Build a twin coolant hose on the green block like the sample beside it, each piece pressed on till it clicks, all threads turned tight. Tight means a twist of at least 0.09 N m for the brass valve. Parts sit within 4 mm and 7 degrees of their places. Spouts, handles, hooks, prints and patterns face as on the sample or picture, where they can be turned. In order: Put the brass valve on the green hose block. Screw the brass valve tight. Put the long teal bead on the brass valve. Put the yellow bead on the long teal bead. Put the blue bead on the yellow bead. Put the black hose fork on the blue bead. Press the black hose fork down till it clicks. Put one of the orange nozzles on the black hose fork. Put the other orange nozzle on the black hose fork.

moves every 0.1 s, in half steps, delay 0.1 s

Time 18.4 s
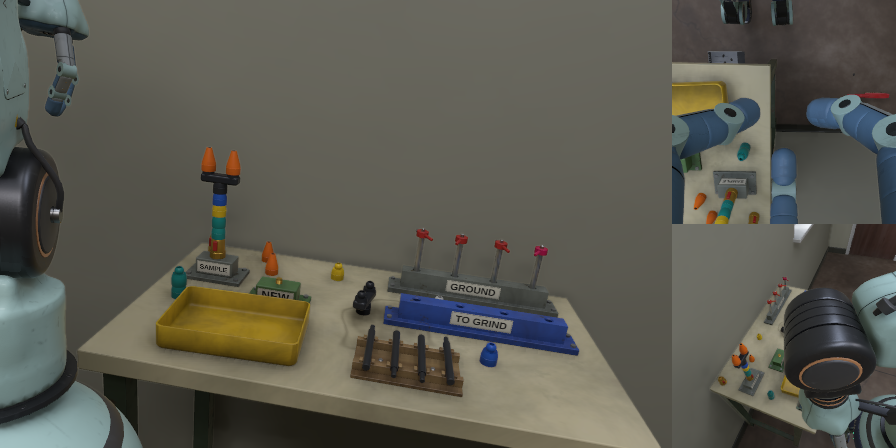C518 R404525428498598479420511559036t500474646i522513646m478513646e428447358

hold
hold
hold
R501508512500502500500
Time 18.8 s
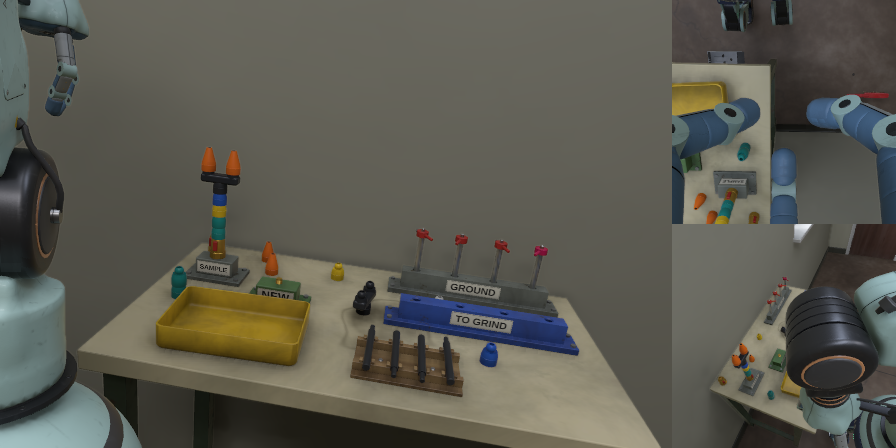C518 R405525427498598479420510559036t500474646i522513646m478513646e428447358

R505516528502506500500
R510530551504510498500
R514542571504512498500
R517550585506516497500
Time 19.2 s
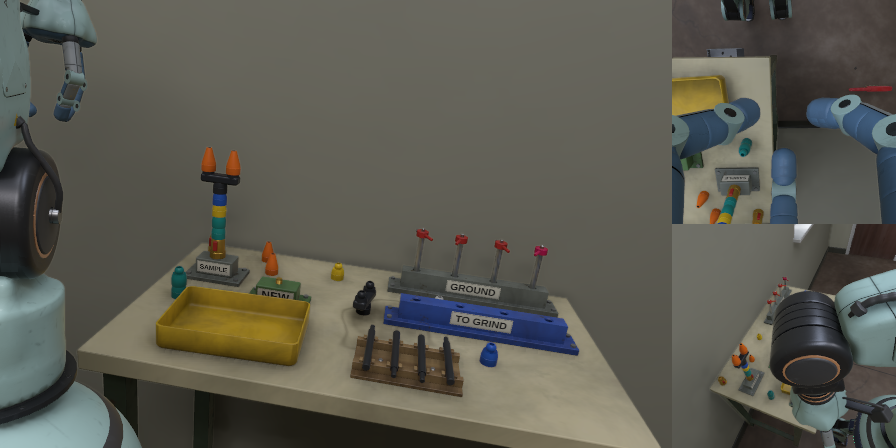C518 R406530435498598481423510563036t500474646i522513646m478513646e425447367

R518554591508518495500
R518556591508518495500
R516556593508518495500
R516554593508516495500
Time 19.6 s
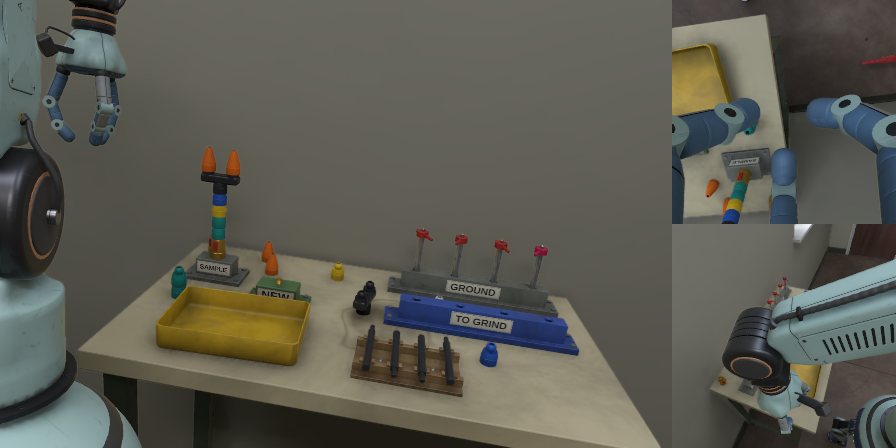C518 R410542455498599485432510573036t500474646i522513646m478513646e422450386

R516556595508518495500
R516554595508518495500
R514554593506518495500
R514554593506518495500
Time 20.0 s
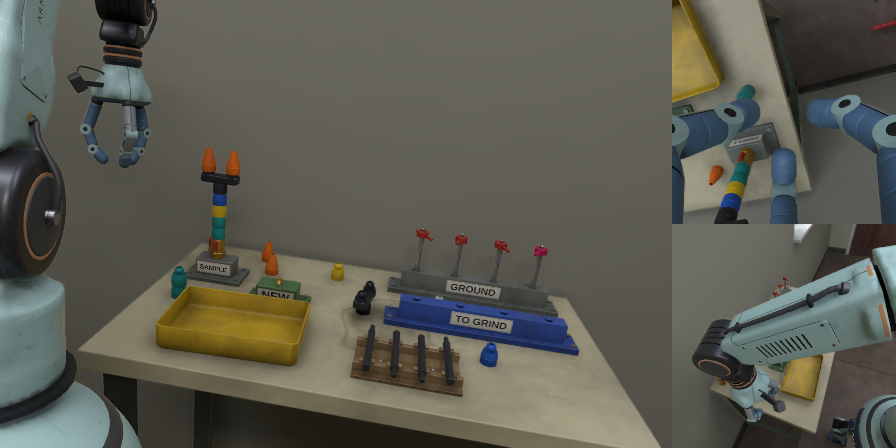C518 R413554476500599489443509582036t500474646i522513646m478513646e421458406

R516556593508518495500
R520556592508518495500
R522556590508516495500
R526558592508518495500
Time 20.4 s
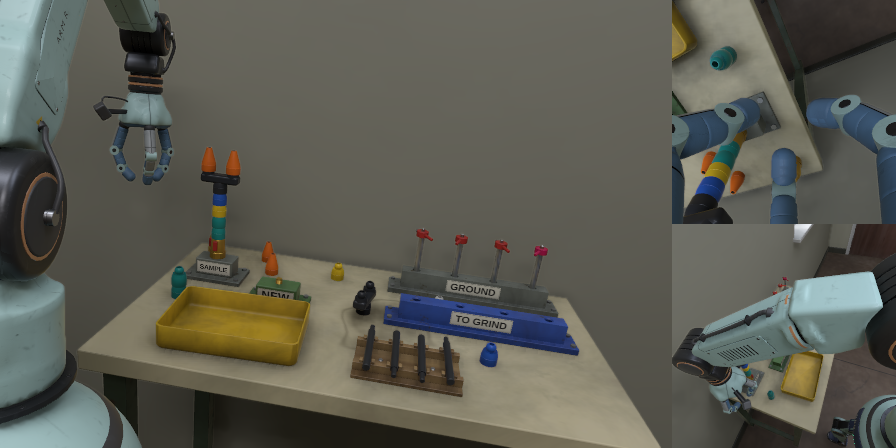C518 R417566495502600492454508589036t500474646i522513646m478513646e421469423

R530558589508518495500
R534560587508518497500
R539560582510518499500
R549562577510518499500
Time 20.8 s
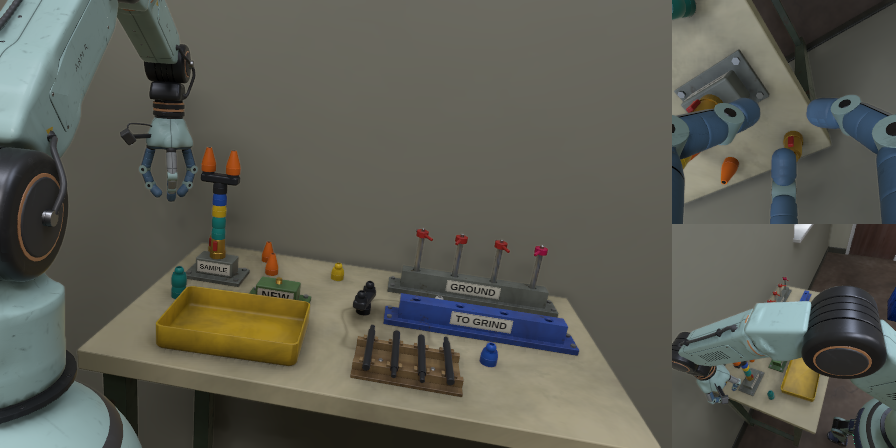C518 R424579515504600496467505594036t500474646i522513646m478513646e424485438

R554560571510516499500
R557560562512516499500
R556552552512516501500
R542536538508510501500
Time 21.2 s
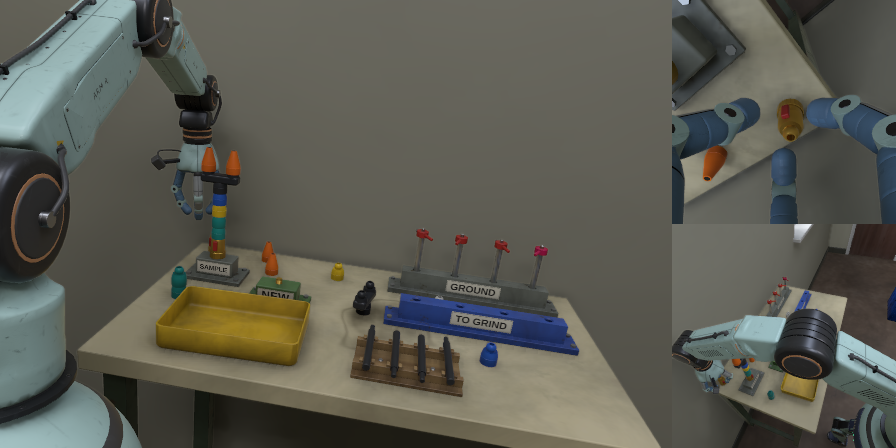C518 R435592529504600502479499598036t500474646i522513646m478513646e429500447

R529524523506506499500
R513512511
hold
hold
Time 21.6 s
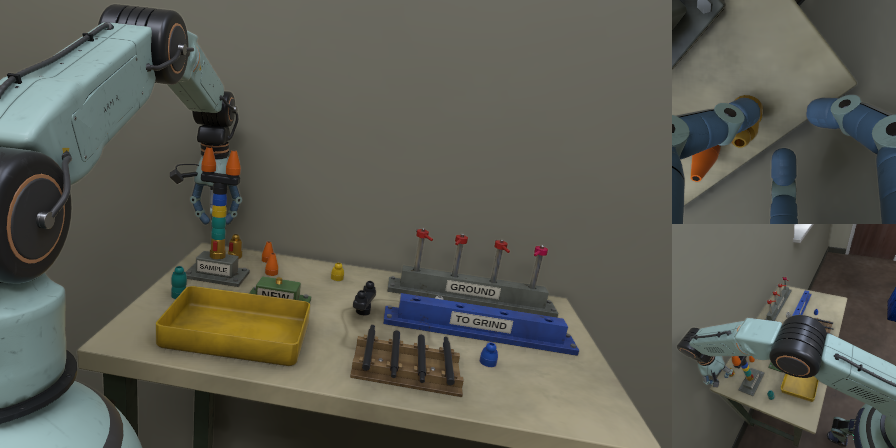C518 R441597534504600505483496598036t500474646i522513646m478513646e431504449

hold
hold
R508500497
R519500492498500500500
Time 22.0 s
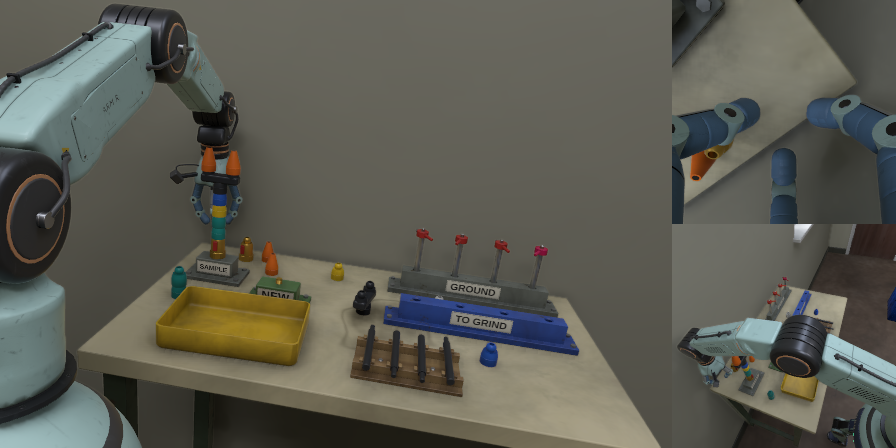C518 R441596534504600505483495598036t500474646i522513646m478513646e432504449

R541498488496500500500
R557498486496500500500
R563500487496500500500
R563500487494500499500
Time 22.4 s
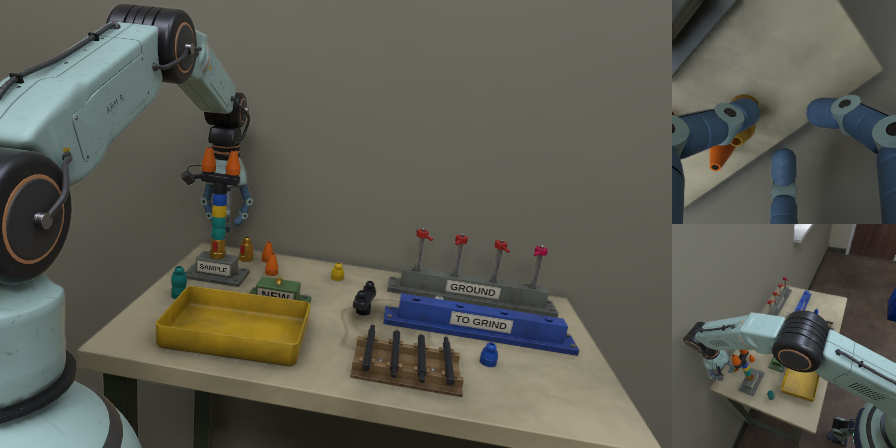C518 R450596531504600503483498598036t500474646i522513646m478513646e437504448

R547500491494498499500
R528498495
R512498499
R504500498
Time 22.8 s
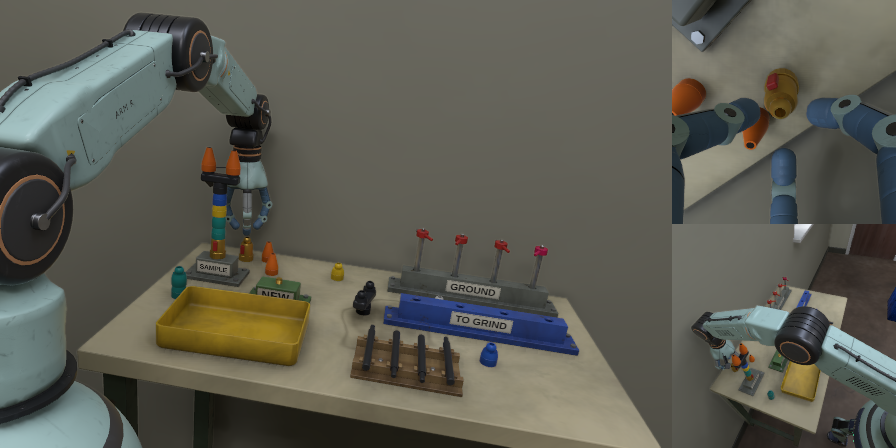C518 R459596529504600500482501598036t500474646i522513646m478513646e441506448

hold
hold
R498510500500496500500
R498522500500494500500
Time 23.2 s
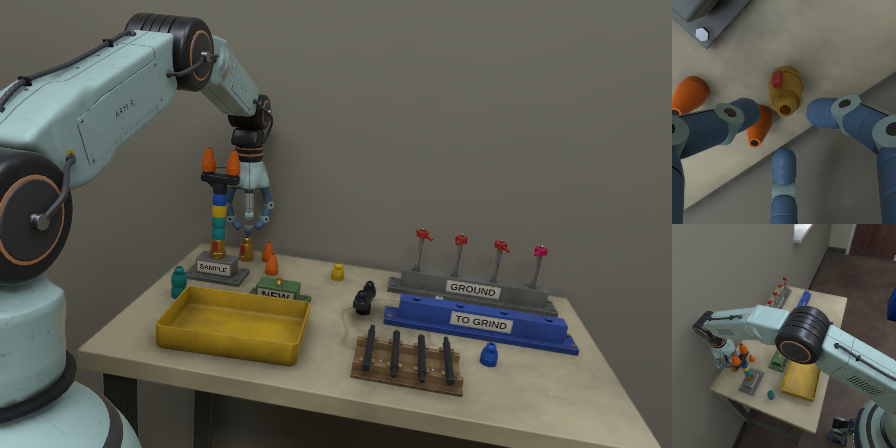C518 R459596529504600500482501598036t500474646i522513646m478513646e441506448

R498532500500494500500
R498536500500496500500
R500534500
R500530500t500504500i496498500m504498500
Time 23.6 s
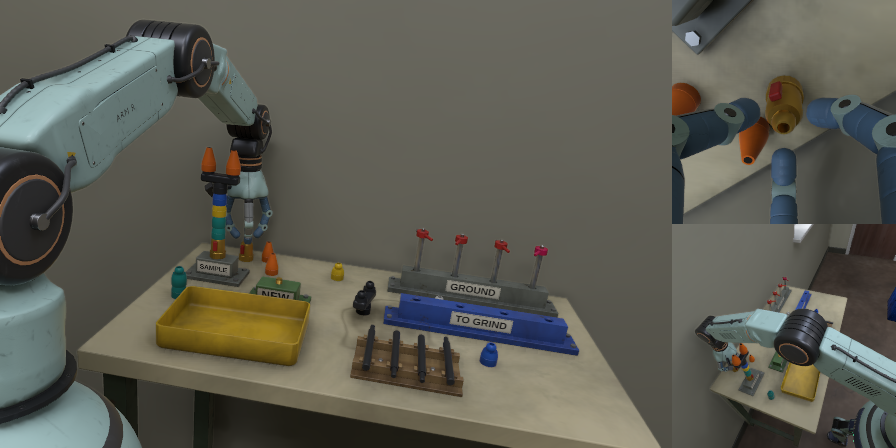C518 R459603529504600500478501598036t500474646i522513646m478513646e441510450

R500522500
R500514500t500504500i496498500m504498500
Rt500504500i496498500m504498500
Rt500504500i496498500m504498500
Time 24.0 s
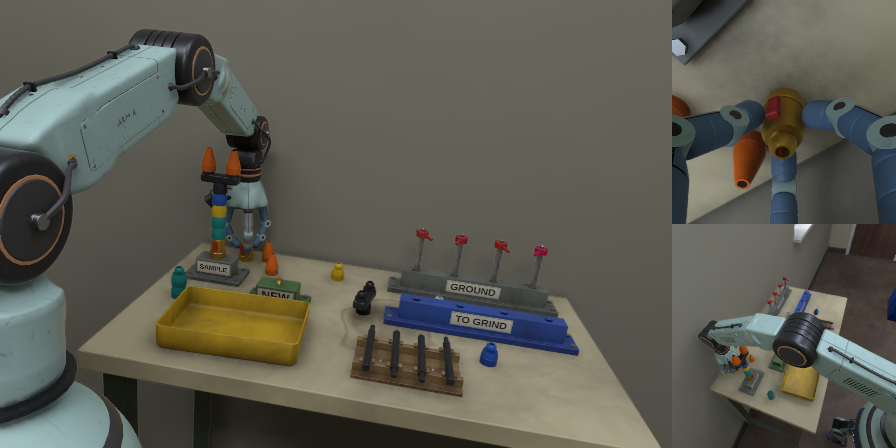C518 R459607529504600500478501598027t500478646i518511646m481511646e441512450

Rt500502500i496498500m499500500
Rt500503499i496497498m504497498
R500498500t500509496i488493494m512493494
R500486502500502500500t500511495i486492492m516491492
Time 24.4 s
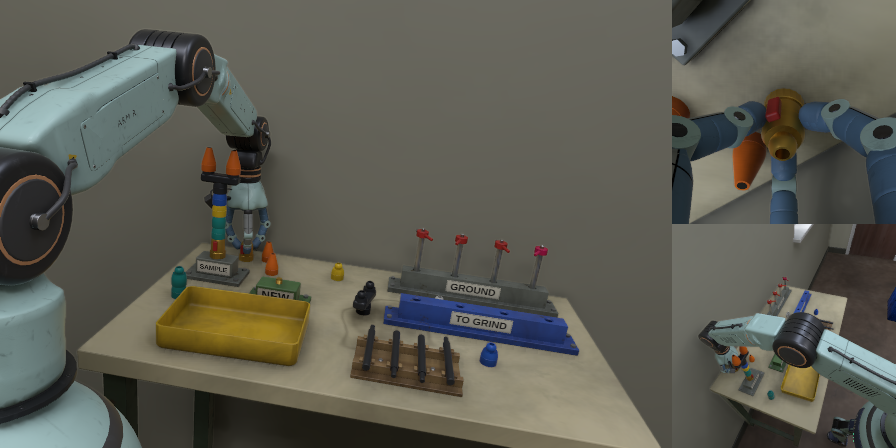C518 R459607529504600500478501598025t500479647i517510647m482510647e441511450

R498470502502506500500
R496456504504518498500
R496448504506530497500t500511495i486492492
R502444504506534497500t500513494i484491491m517490491
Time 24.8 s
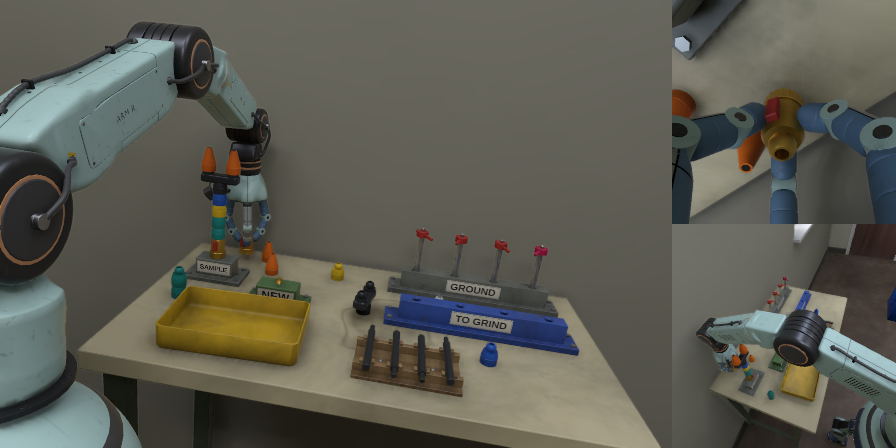C518 R459600530505600502487499599023t500480646i516509646m483510646e440506448

R510434503504534500500t500514493i482490489m519489489
R524420495500520504500t500515493i481490489
R537410486497504508500
R548406475493486511500
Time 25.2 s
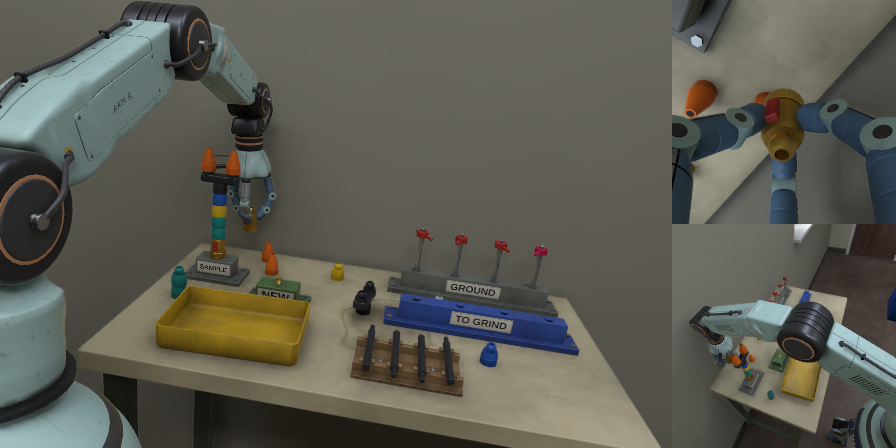C518 R462585530504600503506497600022t500481646i516509646m483510646e442500445

R548418463491474511500
R545438455493468509500
R539458450495464507500
R532482444494462505500
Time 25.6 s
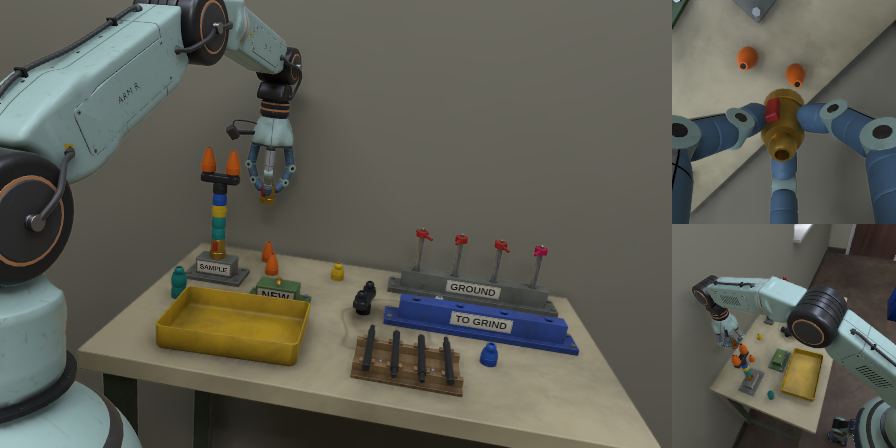C518 R472569521497600498487502599022t500481646i516509646m483510646e448493440

R528498439496462500500
R523514435500462498500
R521524433502464498500
R517532430502462498500
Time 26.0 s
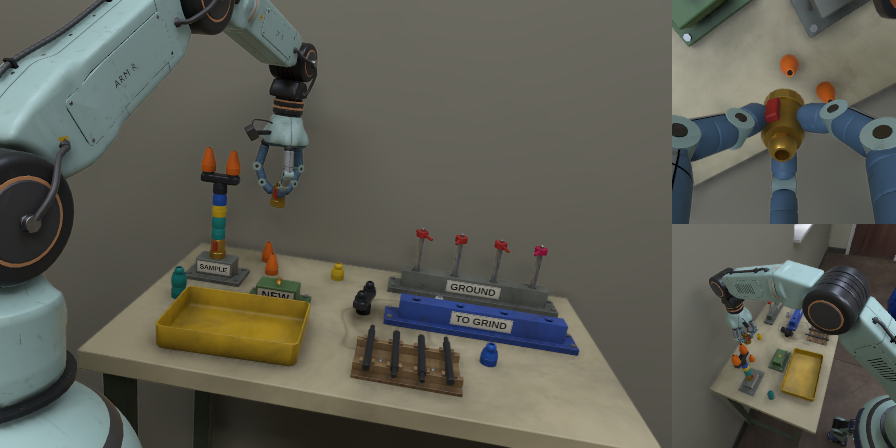C518 R478570508497600496459503591022t500481646i516509646m483510646e449482431

R514538428502462498500
R512540428504464498500
R510542426504462496500
R510542428504462496500
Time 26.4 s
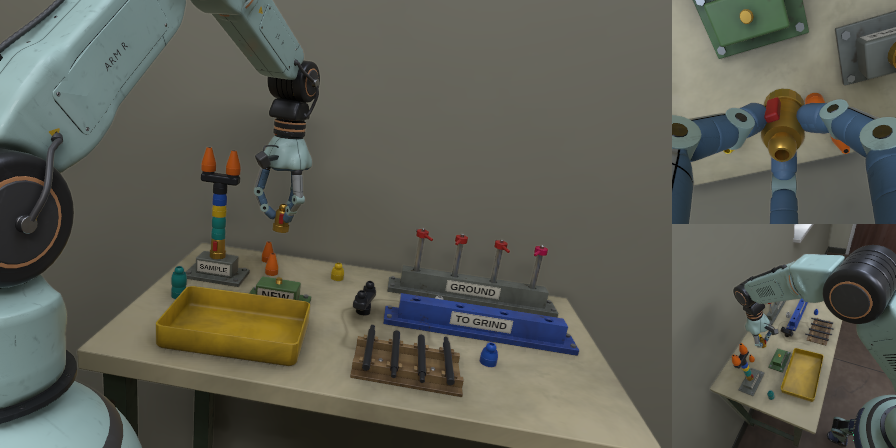C518 R481578492499600498436501576022t500481646i516509646m483510646e449474423

R509540431504464498500
R506528447502472500500
R504518465502482500500
R502508484500492500500
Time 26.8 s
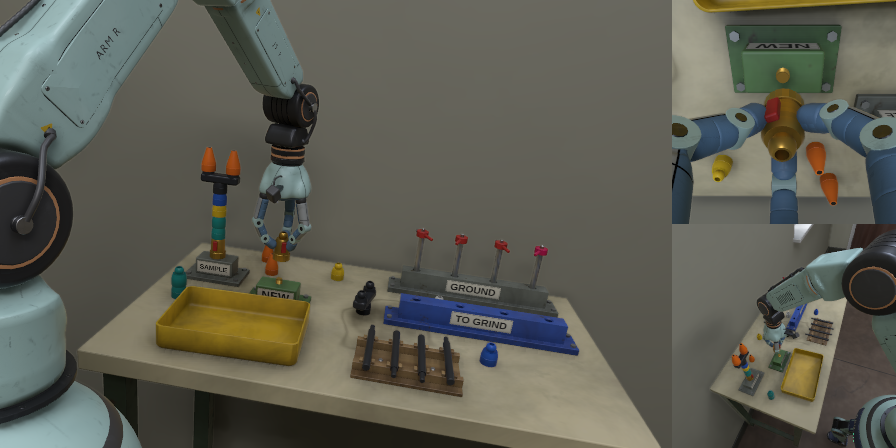C518 R483586479501600501419500559022t500481646i516509646m483510646e449470418

hold
hold
R500500500
Ri481491489m519488488
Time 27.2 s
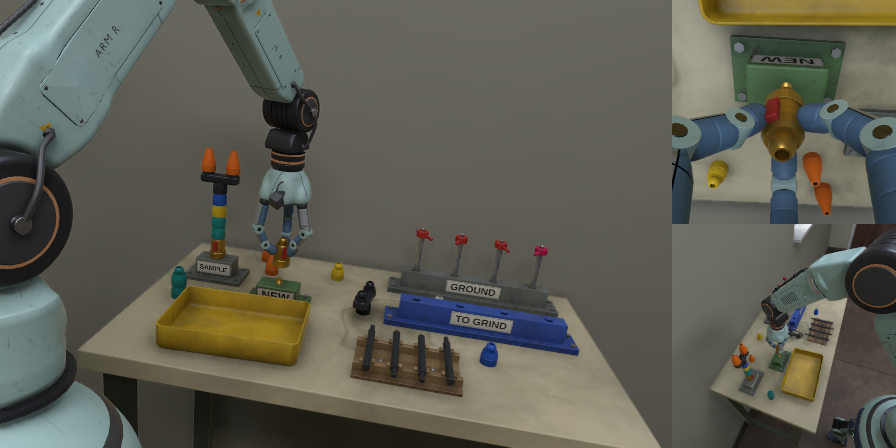C518 R483587478501600501418500557022t500481646i516509646m483510646e449470418

R500510500
R498520502
R496526504
R498526502
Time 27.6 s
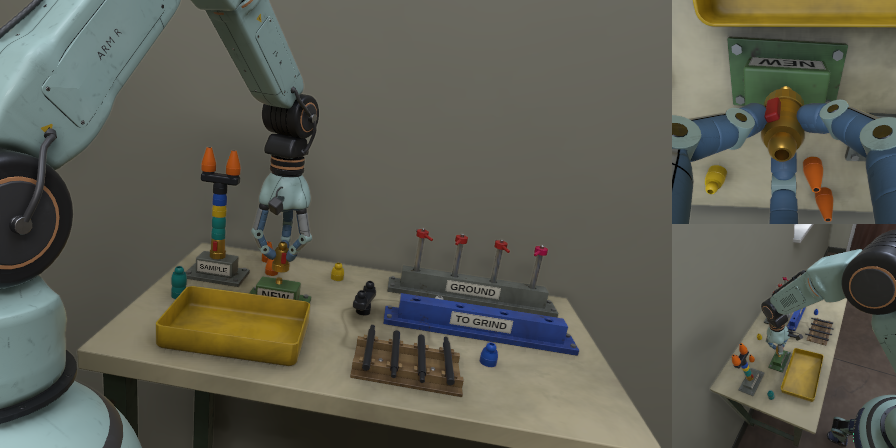C518 R483591478500600501418500557022t500481646i516509646m483509646e450471420

R500522500
R500518500
R500514500
R498510500
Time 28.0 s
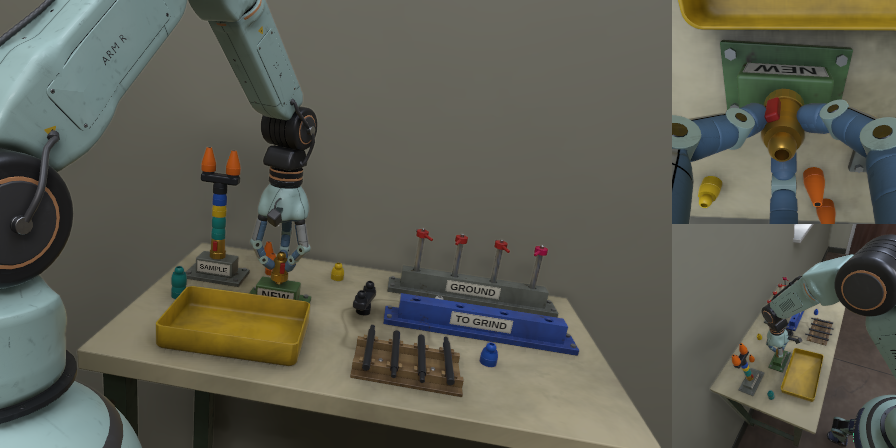C518 R482595478500600501418500557022t500481646i516509646m483510646e451474422

R500504498
hold
R500504498500500500500
hold
hold
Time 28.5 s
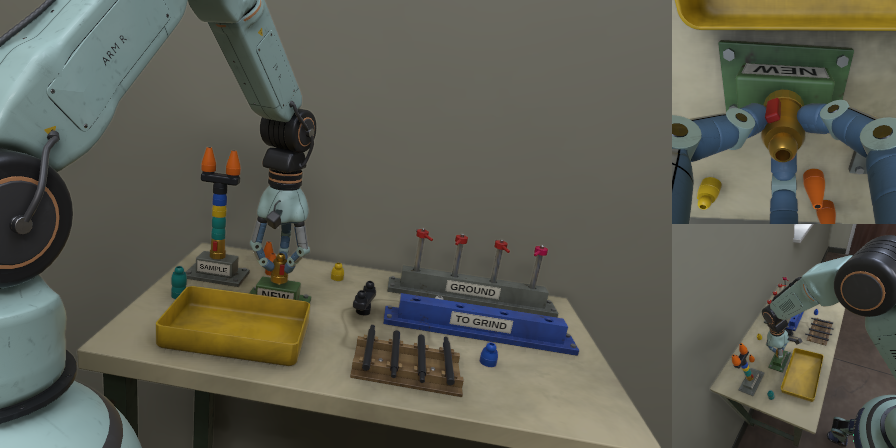C518 R482595478501600502418500557022t500481646i516509646m483510646e451473422

hold
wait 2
R500498500500484500500
R500492500500468500500
R500488500500462500500
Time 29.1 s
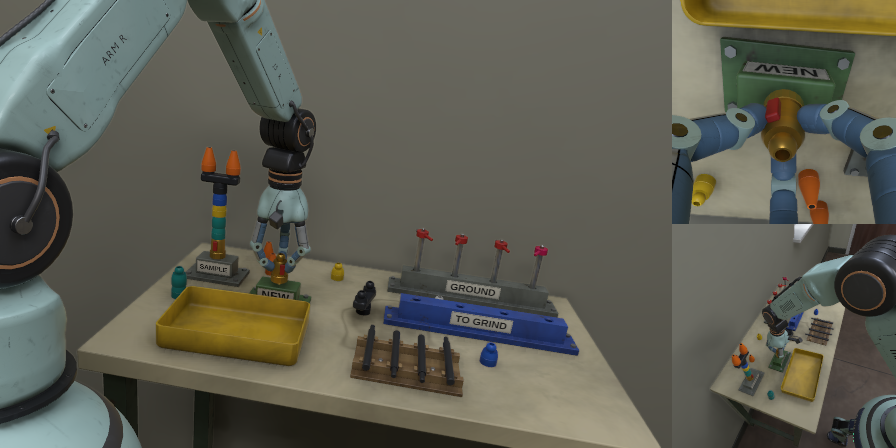C518 R482595478501600502412500547022t500481646i515510646m483509646e451473421

R500486500500464500500
R500486500500464500500i483489490m521491489
R500486500500464500500
R500498498500464500500
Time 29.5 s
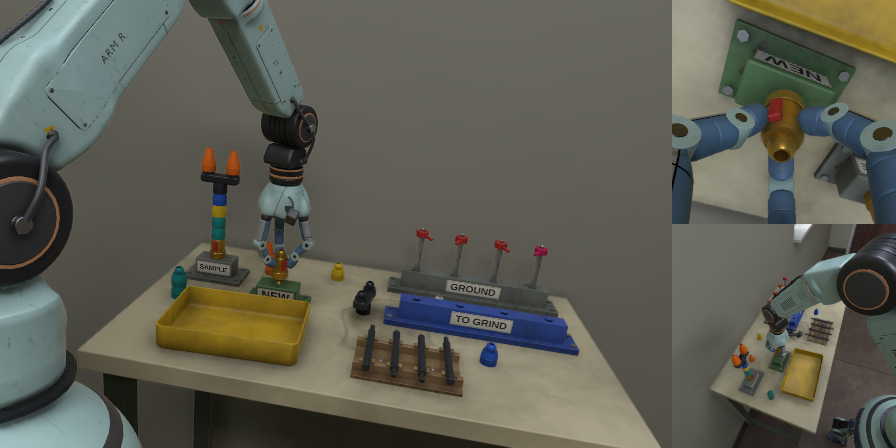C518 R482593478500600502402500521022t500481646i515510646m482509646e451472421

R502502500500468500500
R500502500500480500500
R500500500
Ri483489490m521491489
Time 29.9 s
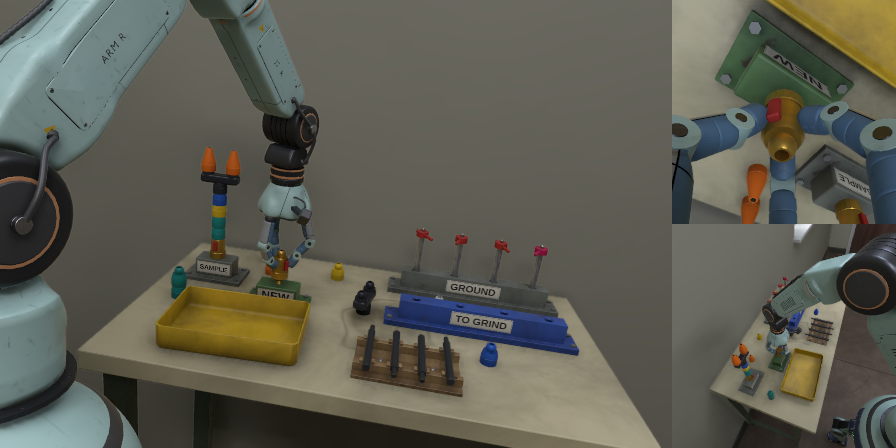C518 R482593478499600502400499506022t500481646i515510646m482509646e451473421

hold
hold
R500504500
R500508500
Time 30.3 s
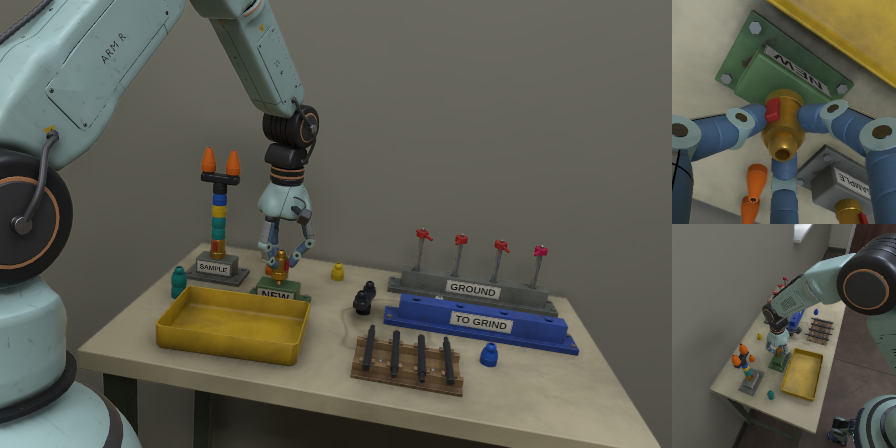C518 R483594478499600502400499506022t500481646i516509646m483510646e451473421

R500510500
R500508500
hold
hold
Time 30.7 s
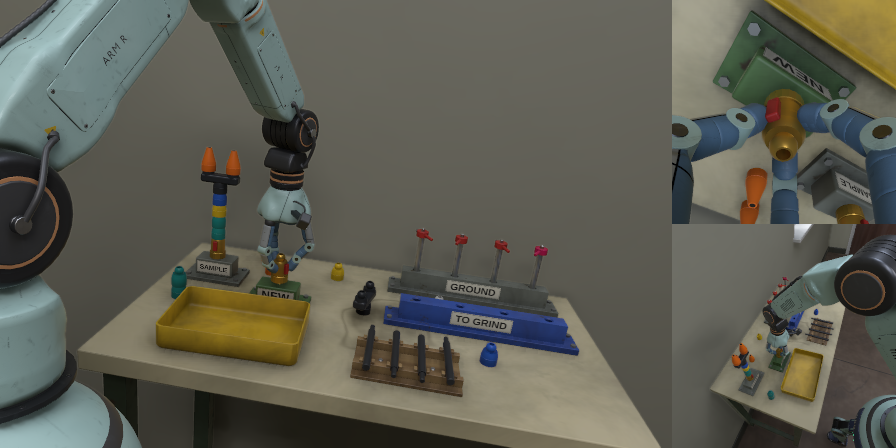C518 R483595478499600502400499506022t500481646i516509646m484510646e451473421

R500502500
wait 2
R500502500498526500500t499512494i484492491m517490491
R498502500496556500500t499511495i485493492m515491492
R498502500498580502500t499510495i486494493m513492493
R500502500500598502500t499509496i488495494m513493494
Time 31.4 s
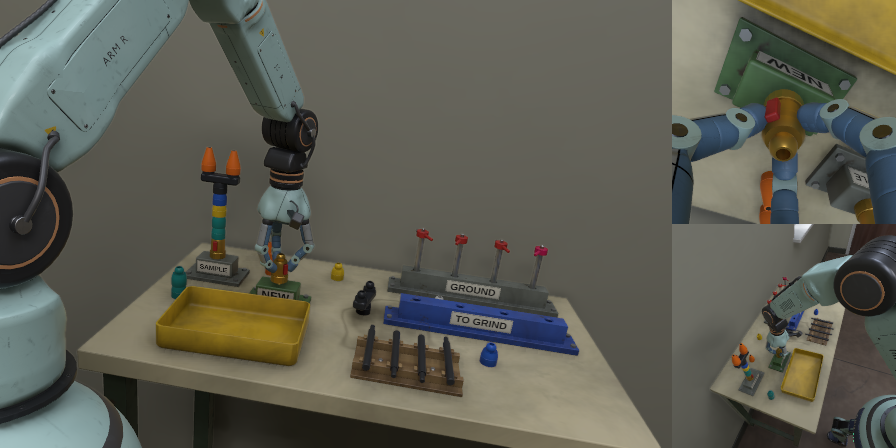C518 R482595478500600501405500533022t500481646i516509646m483510646e451474422

R500502500500608502500t499509496m512493494
R498502500498608502500t499508497i489495495
R498502502498608502500t499508497m511493495
R500502502500608502500t499508497i490495495m511494495
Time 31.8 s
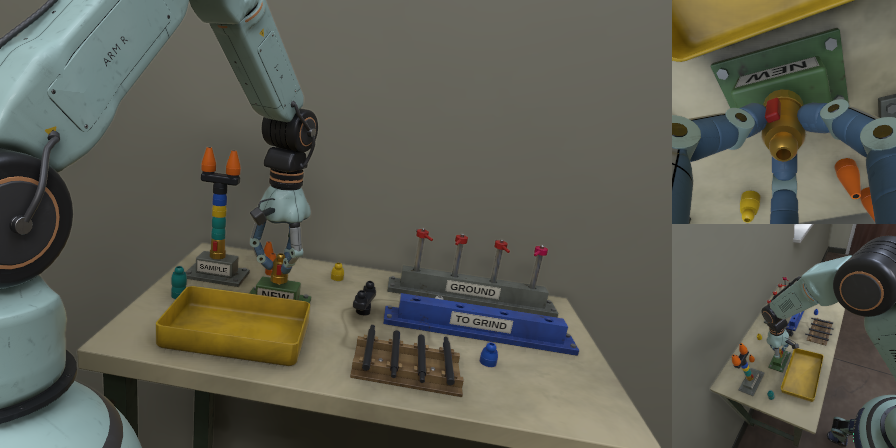C518 R482595479500600500457500590023t500480646i516509646m483510646e451474422

R500502500500610502500
R500502500500608502500i490496495
R500502502500608502500t499507497
R500502502500606502500t499507497m510493495
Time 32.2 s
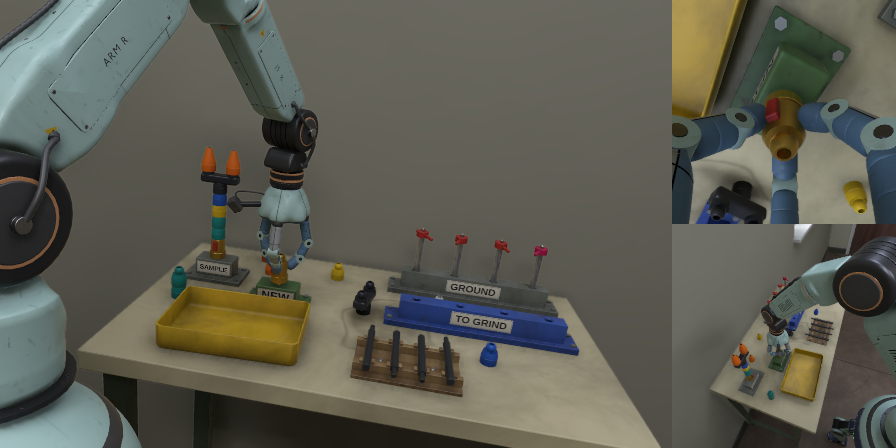C518 R482595479500600500537500593023t500481646i517509646m483510646e451474422

R500502502500608502500
R500502502500610502500
R500502502500608500500
R500502502500608500500
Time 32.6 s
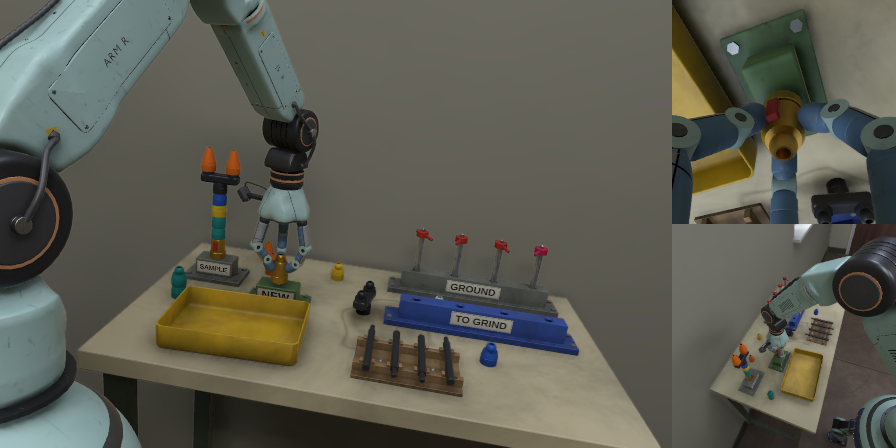C518 R483595479499600500593500537023t500480646i516509646m483510646e451474422

R502502500502608502500
R502502500502610502500
R502502500500608502500
R500502500500608502500
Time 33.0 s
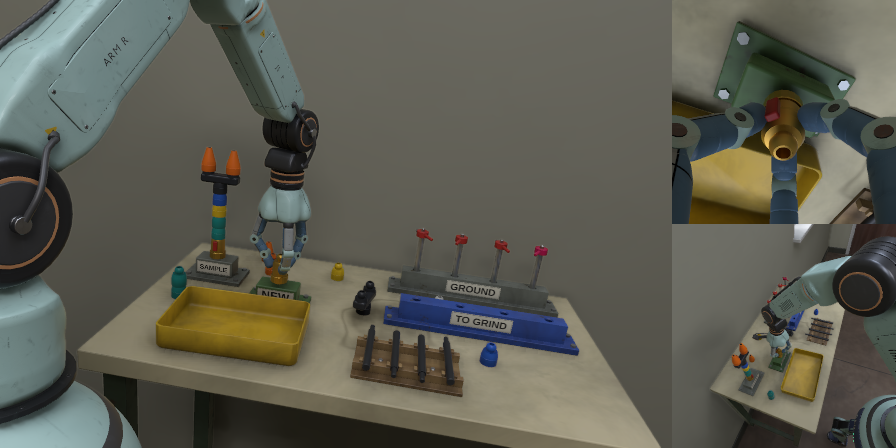C518 R483595479500600500591501458023t500480646i516509646m483510646e452474422

R500502500500610500500
R502502500500610500500
R502502500500610502500
R500502500500606502500t500506498i492497497m507496497
